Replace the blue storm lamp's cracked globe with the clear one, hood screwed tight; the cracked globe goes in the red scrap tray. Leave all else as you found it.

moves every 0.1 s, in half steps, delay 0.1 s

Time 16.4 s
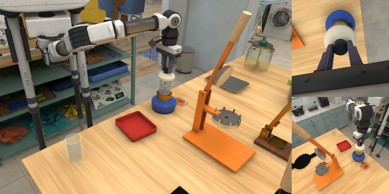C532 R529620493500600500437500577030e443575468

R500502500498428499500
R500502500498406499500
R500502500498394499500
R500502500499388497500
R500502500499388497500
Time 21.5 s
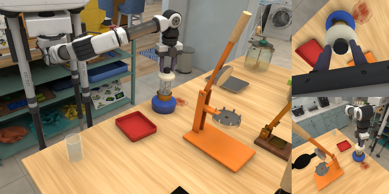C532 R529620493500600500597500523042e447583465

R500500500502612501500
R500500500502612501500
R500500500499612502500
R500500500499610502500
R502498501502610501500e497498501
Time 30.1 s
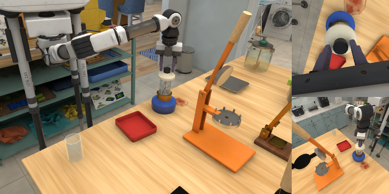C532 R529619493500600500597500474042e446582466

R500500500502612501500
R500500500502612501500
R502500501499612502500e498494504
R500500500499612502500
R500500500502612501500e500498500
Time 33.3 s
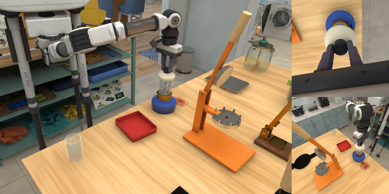C532 R529619493500600500423500564030e444577467

R500504500498388499500
R500504500499388497500
R500504500499388497500
R500504500499388497500
R500504500499386497500
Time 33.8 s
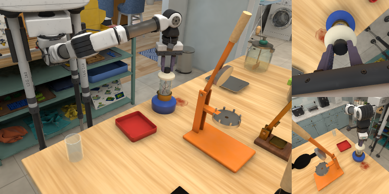C532 R530619493500600500401500484030e446582466

R498504499499386497500
R498504499501388498500
R498504499501388498500
R498504499501388498500
R498504499501388498500
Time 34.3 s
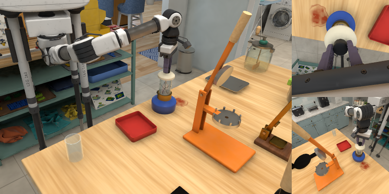C532 R530619493500600500471500404030e448586465

R498504499500386500500
R498504499498386499500e498500499
R498504499498388499500
R497504497500388500500
R499504497498388499500e501506498
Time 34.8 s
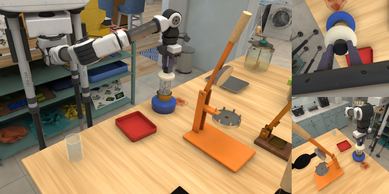C532 R530619493500600500565500424030e448588465

R499504497498388499500e496490500
R499504497498388499500
R500504496499388497500
R500504496499388497500
R499504497499388497500e497498497
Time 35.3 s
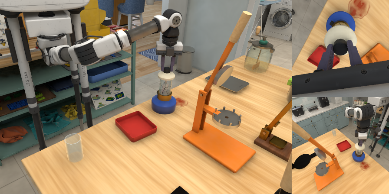C532 R529619493499600500599501514030e449588465

R501504498499388497500e492488499
R501504498499388497500
R502502496499386497500
R502500496501390498500
R499500497501404498500
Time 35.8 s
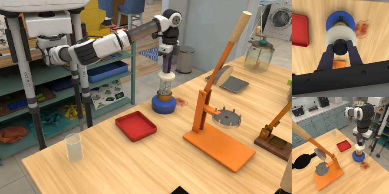C532 R530619493499600499541501591030e449588465

R499500497499422497500
R501500498501454498500
R501500498500482500500
hold
hold
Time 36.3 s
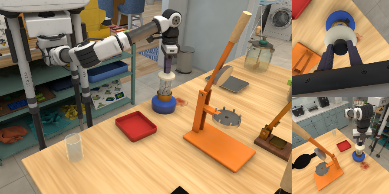C532 R530619493500600500486500599030e449590465

R501498498500502500512
hold
hold
R498500499
hold
hold
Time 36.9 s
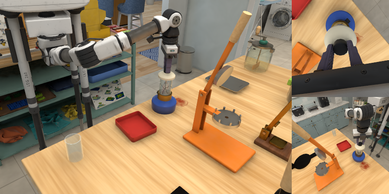C532 R530619493500600500486500599030e449590465

hold
hold
R502500501500504500500
R502500501500530500500
R500500500500560500500
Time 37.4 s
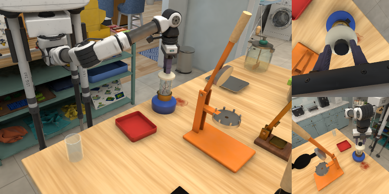C532 R529619492500600500487500599042e449590465

R499500502502588501500
R499500502502604501500
R500500500502612501500
R500500500502614501500
R500500500501614503500
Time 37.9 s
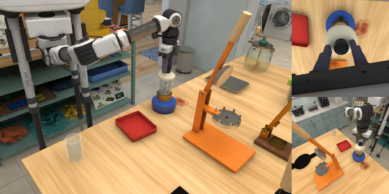C532 R530619493500600500560500580042e448587465

R500500500501614503500
R500500500500616500500
R500500500500616500500
R500500500502614501500
R500500500502614501500
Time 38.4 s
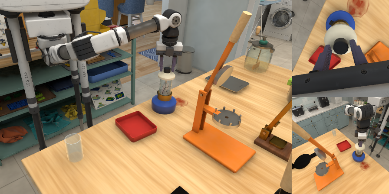C532 R529619493500600500600500500042e447583466

R500500500502614501500
R500500500500614500500
R500500500499616502500
R500500500502612501500e499492502
R502500501502598501500e502506496
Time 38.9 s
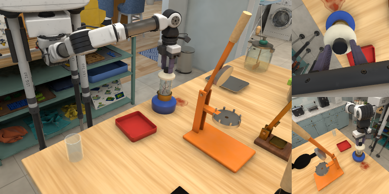C532 R529619493500600500543500410042e445578467

R500500500502580501500
R499500502500548500500
hold
R500500500
hold
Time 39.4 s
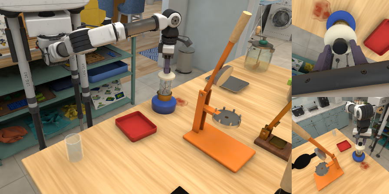C532 R529619493500600500487500401042e444577467

R501500498500500500460
R500500500500500500460
R500500500500500500460
R500500500500500500460
hold
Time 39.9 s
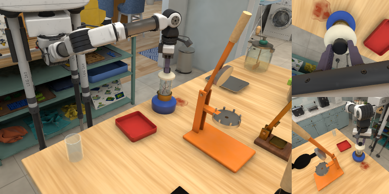C532 R530619493500600500487500401031e444577467

hold
R500500500500494500500
R500502500500470500500
R501502498500442500500
R501504498500414500500
R499504497498396499500
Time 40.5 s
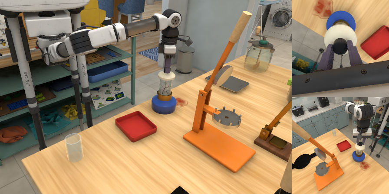C532 R530619493500600500501500400030e445579466

R498504499498388499500
R498504499498386499500
R498504499498386499500
R500504500499386497500
R500504500499386497500
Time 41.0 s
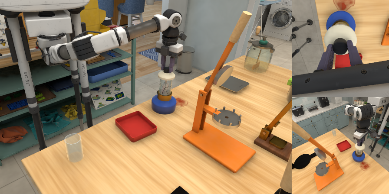C532 R530619493499600501586501450030e447584465

R500504500499386497500
R500504500499388497500
R500504500499386497500
R500504500499386497500
R500504500499386497500e494498498
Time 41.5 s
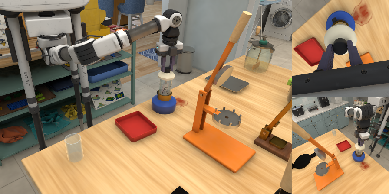C532 R530619493499600500589501547030e449588465

R498504499501386498500
R498502499500388500500
R498502499498402499500
R498500499498422499500
R499498497500454500500
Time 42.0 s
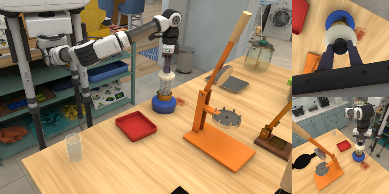C532 R530619493500600500519500598030e449589465

R499496497499482502500
hold
hold
hold
hold
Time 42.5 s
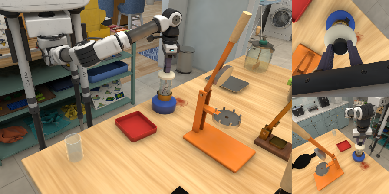C532 R530618493500600500491500600030e449589465

R499484502
R504470506501502498500
R519464528501504498500
R539470551500506500500
R556482574500506500500
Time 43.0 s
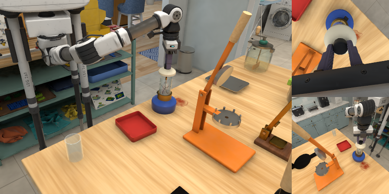C532 R531613494500600500493500600030e451587468

R565492582500506500500
R566500585500506500500
R567502587501506498500
R568508585501506498500
R563518581501506498500
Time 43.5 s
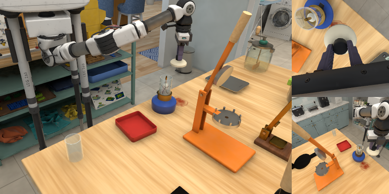C532 R547611515500600500498500600030e466584491

R551548565498506499500
R536580544498506499500
R520600519500506500500
R507606505
R501608498501504498500
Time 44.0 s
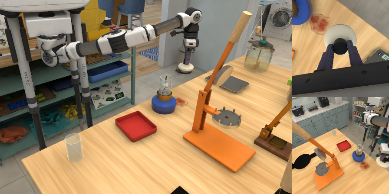C532 R558623529500600499503501600030e475591506

R500608500500506500500
R500606500
R500598500502504501500
R500580500
R501558498500502500500
